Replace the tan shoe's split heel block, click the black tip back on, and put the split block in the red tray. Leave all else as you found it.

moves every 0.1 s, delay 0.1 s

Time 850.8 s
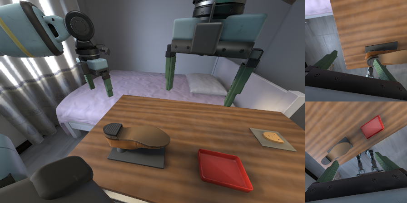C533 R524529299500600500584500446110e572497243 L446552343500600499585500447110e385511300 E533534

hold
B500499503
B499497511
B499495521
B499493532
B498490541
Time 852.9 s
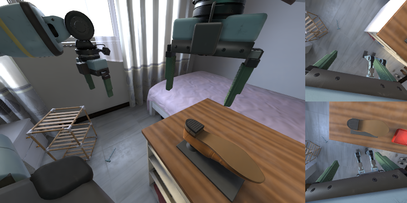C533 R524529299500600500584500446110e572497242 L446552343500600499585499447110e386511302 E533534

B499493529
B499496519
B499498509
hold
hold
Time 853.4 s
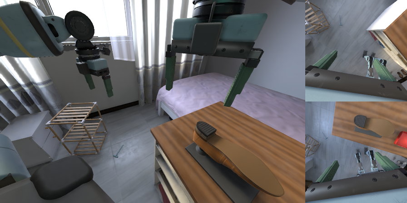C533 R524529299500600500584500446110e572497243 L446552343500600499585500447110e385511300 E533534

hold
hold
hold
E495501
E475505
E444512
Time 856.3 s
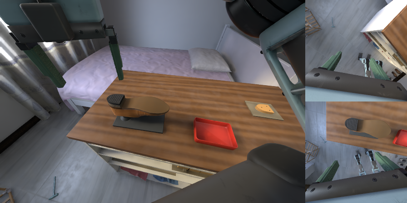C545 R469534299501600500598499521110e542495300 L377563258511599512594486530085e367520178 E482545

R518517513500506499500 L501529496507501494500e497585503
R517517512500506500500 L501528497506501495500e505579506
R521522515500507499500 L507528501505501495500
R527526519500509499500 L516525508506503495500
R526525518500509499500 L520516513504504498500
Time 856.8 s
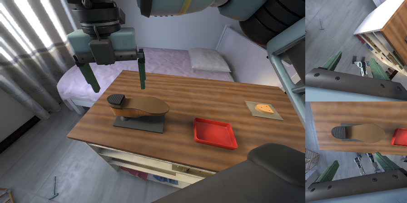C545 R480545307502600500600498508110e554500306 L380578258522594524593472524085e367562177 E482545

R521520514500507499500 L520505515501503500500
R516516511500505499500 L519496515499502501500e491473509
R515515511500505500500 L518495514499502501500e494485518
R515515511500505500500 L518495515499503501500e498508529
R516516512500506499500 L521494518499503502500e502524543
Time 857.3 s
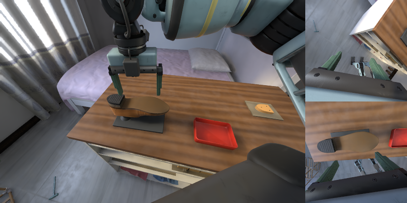C545 R491556314503600500600497496110e565506310 L390580266523594524594472518085e365559182 E482545

R517518513500506499500 L523493520498503502500e504524548
R517517512500505500500 L526491522498503502500
R515515511500505500500 L532489527497504503500
R511511508500504499500 L536488531497505504500e512501563
R506505504e504499499 L538487532497506504500e514491560
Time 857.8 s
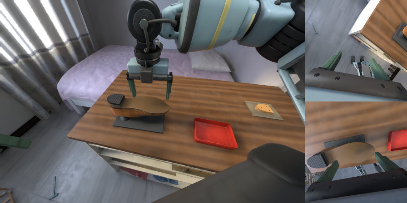C545 R499564320504600499599496486110e573511311 L405575279519596518597479512085e367568209 E482545

L538486532497506503500e515483554
L538486532498506503500e517477550
L539487533498506504500e520475548
L538488533497506504500e524475546
L539489533497506503500e528477543
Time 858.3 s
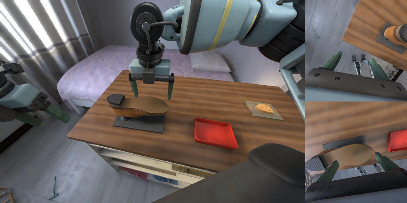C545 R500565321505600499599495485110e574511311 L426567297512599511599488502085e377559239 E482545

L539491533498505503500e531478540
L539494533498506504500e534478537
L540496533497506504500e535471533
L540497533497506504500e534462527
R500501500 L539498532498506503500e535461523
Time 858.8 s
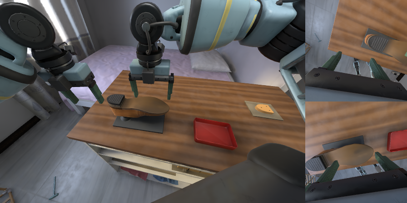C545 R500565321505600499599495485110e574511311 L447564315505600503600495492085e394545261 E482545

L535499529498505503500e537465519
L526499523499504502500e531474514
L517499515500503501500e521484507
L507502506e509493503
Le501497500
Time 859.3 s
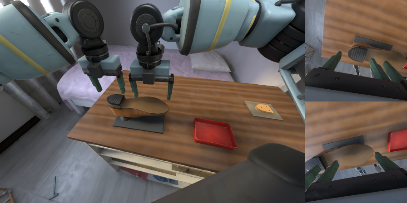C545 R500565321505600499599495485110e574511311 L461563327500600500599500485085e412529270 E482545

hold
hold
R500508496500501500500 L501510497500501500500
R500516492500502500500 L501520494500502500500
R500519493500502500500 L501523495
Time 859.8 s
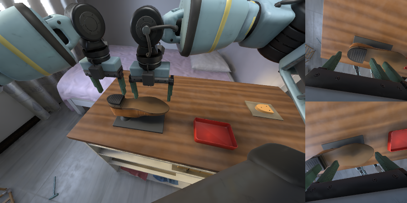C545 R500567320505600499599495484110e574511311 L462566326500600500599500484085e411529270 E482545

R500517496 L500519498500501500500
R500515498 L500511499
R500512499
hold
hold
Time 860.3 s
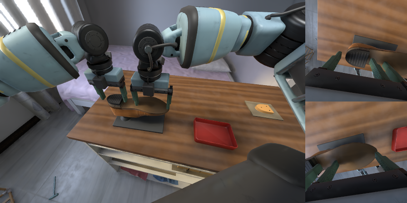C545 R500574318504600500598496483110e575515313 L462572325500600500598500482085e409534270 E482545

R500505499499500499500 L500500501
hold
hold
hold
R501505500499500498475 L500500500500500500460
L500500500500500500460
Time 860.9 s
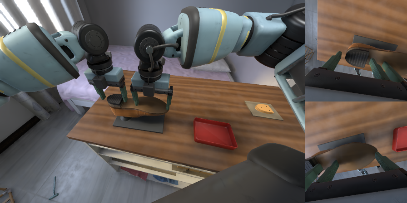C545 R500574318503600500598497482110e575515313 L462572325500600500598500482085e409534270 E482545

R502505499 L500500501500500500460
L500500501500500500460
L499500501500500500490
L499500501500500500490
R504506499 L499500501500500500490
R504508499
R504509500 L500497501
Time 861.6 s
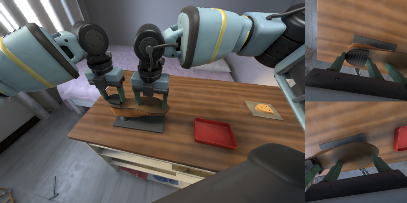C545 R499574318502600500598498482086e576515313 L462572325500600500598500482062e409534270 E482545

L500492501
L500487501
L500483501
L498485500
L495481499e500485497
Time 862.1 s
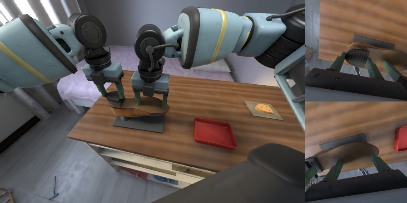C545 R499574318501600501598499482086e576515313 L462568325501600501598500482062e410532270 E482545

R504503499 L486481495e490478491
R504493499 L474487488e477486485
R498483500 L462495483e467496480
R487475502 L456501480
R475479504500500500500 L454503479
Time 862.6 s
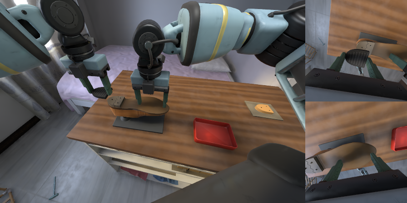C545 R499571318503600499598497482085e574513312 L451561320500600500598500482062e401525263 E482545

R463489507500500501500e465492498 L454504480500500501500
R456497508 L455504481
R453499508500500501500 L455504480
R454501508500500502500 L461503482
R456501508 L473502488e485501481
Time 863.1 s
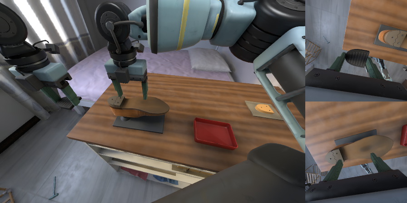C545 R480565322503600499598497482085e555511311 L426562309500600500598500482062e383529248 E482545

R463500507501500502500 L485501493
R473500505 L494500497
R484500503
hold
R499500501
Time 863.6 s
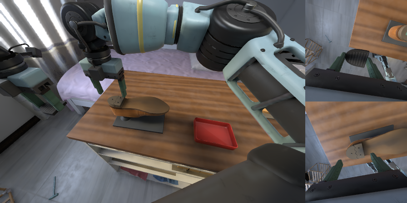C545 R462565325501600500598499482085e537514308 L418563305500600500598500482062e378529242 E482545

hold
hold
R501508502500499501500
R501515504500498501500
R501519504500498500500
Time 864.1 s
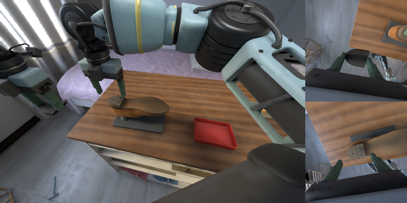C545 R462566325500600500598500483085e537515308 L418563305500600500598500482062e378529242 E482545

R500520503500498500500
R500517502
R500513501
R500507500 L500500500
hold
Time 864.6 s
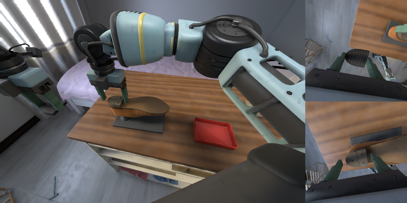C545 R462575327500600500599500485085e538519310 L418563305500600500598500482062e378529242 E482545

hold
R500500500500500500460
R500500500500500500460
R500500500500500500460
R500500500500500500460
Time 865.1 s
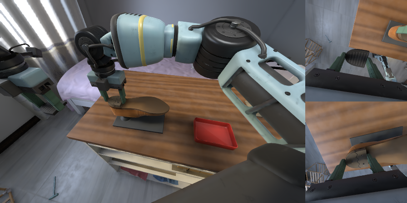C545 R462576327500600500599500485063e538520310 L418563305500600500598500482062e378529242 E482545

R500498500500500500490
R500490500500500500490
R501481500500500500490
R507474501
R515472502e515482498 L500500500
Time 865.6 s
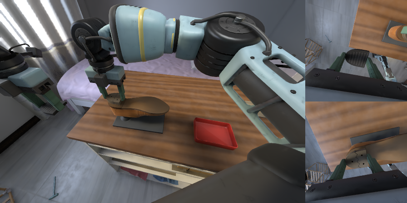C545 R463571327500600500599500485062e538518309 L418563305500600500598500482062e378530242 E482545

R530481504
R543491506
R551497507
R553499507
R552500506
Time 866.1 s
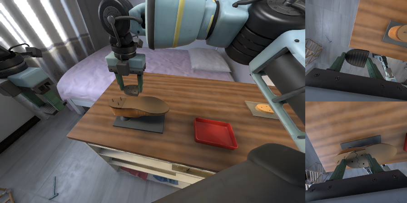C545 R483563329499600500599501485062e556512312 L418563305500600500598500482062e378529242 E482545

R552500506e549499498
R552500507e547499495
R552500507
R553500507500500499500
R553500507
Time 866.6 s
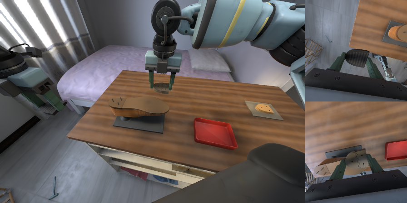C545 R512564333499600500599501485062e583513311 L418563305500600500598500482062e378529242 E482545

R552500507e542506486
R551502507e541508484
R542510505e533512487
R530521504e525513490
R515535503
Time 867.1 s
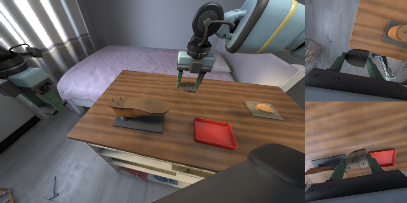C545 R538567336500600500599500485062e606518304 L418563305500600500598500482062e378530242 E482545

R504547502
R500552501
R500551500e502518503
R500547500501501500500e500514503
R500540500
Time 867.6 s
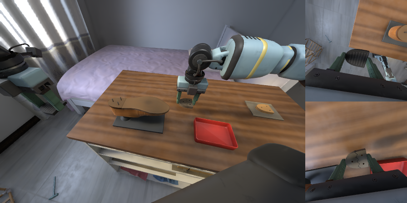C545 R540592337501600500599499485062e610528304 L418563305500600500598500482062e378529242 E482545

R499529500
R500519500
R500508500
R500502500
hold
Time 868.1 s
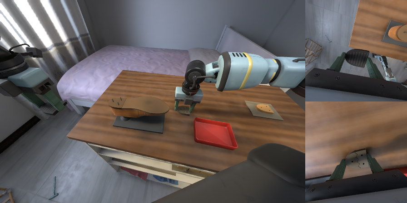C545 R540604337500600500599500485062e609534305 L418563305500600500598500482062e378530242 E482545

hold
R500502500500500500523
hold
hold
hold
hold
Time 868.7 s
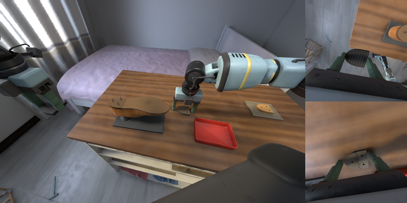C545 R540604337500600500599500485085e609534305 L418563305500600500598500482062e378530242 E482545

hold
R500493500
R500481500
R500467500
R500457500
R500450499e501478495
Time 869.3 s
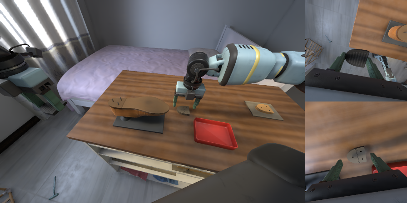C545 R540594337500600500599500485085e610531304 L418563305500600500598500482062e378530242 E482545

R501449499
R502451500
R504456500
R513468500
R527485500
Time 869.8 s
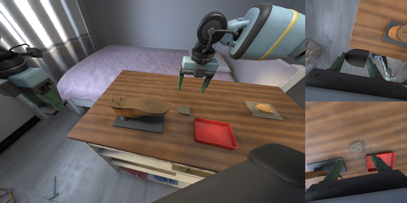C545 R542568337500600500599500485085e610521302 L418563305500600500598500482062e378530242 E482545

R539500501e527508482
R546509501500501500500e531510477
R550512501
R551512501
R550513501
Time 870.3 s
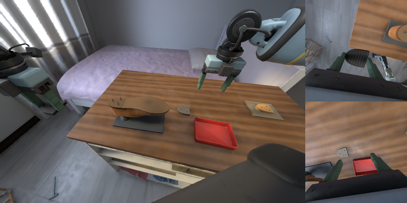C545 R565569337500600500599500484085e624525292 L418563305500600500598500482062e378530242 E482545

R550513501500501500500
R551513501
R551513501
R550513501500501499500
R550512500
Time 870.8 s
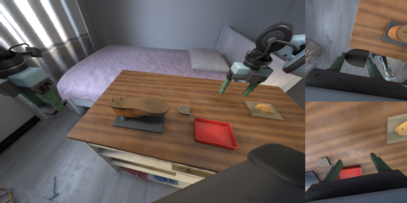C545 R593577338500600500598501483085e637535278 L418563305500600500598500482062e378529242 E482545

R550512501500501500500
R550513501
R550513501
R550512501500501499500
R549512501
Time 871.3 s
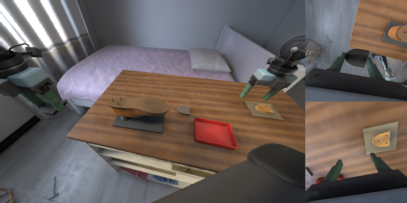C545 R621584338499600500598500481085e643542266 L418563305500600500598500482062e378529242 E482545

R548512501
R542511501501501500500
R531508501
R519504500
hold
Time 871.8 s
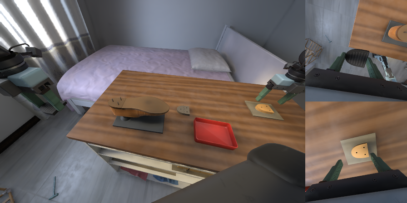C545 R642589338500600500598500480085e644543262 L418563305500600500598500482062e378529242 E482545

R501500500
hold
hold
R501509500
R503518500
R504523500499500500500
